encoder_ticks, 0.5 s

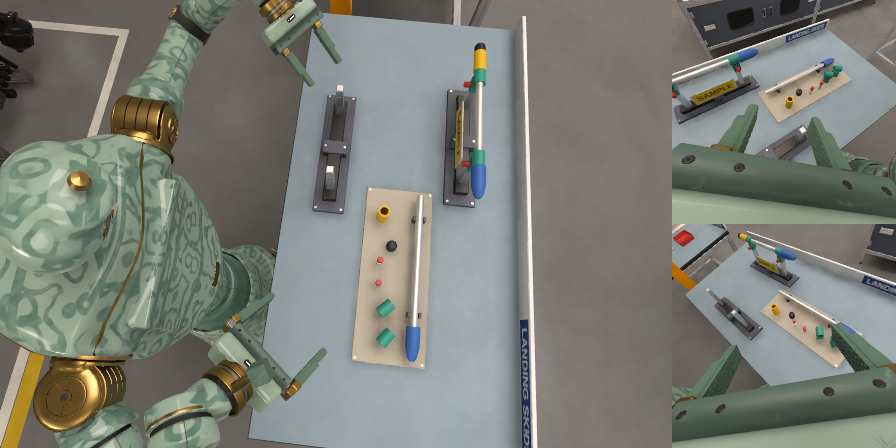R joints 89 52 -40 135 -118 96 7, 384 -116 1289, 50 61 -62, 76 -65 -4, 110. L joints -4 72 53 121 -103 100 -50, 387 390 1259, 63 -50 -60, -68 -72 -12, 62. Torso joints 369. Base. Camera 454 -124 1933, -2 27 -96, 100 8 0
3065,2644,1588,3589,711,3141,2130,110,2005,2873,2647,3419,881,3184,1479,62,369,0,0,2048

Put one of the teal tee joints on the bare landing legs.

3065,2644,1588,3589,711,3141,2130,110,2025,3050,2327,3300,1341,2899,980,57,369,0,0,2048
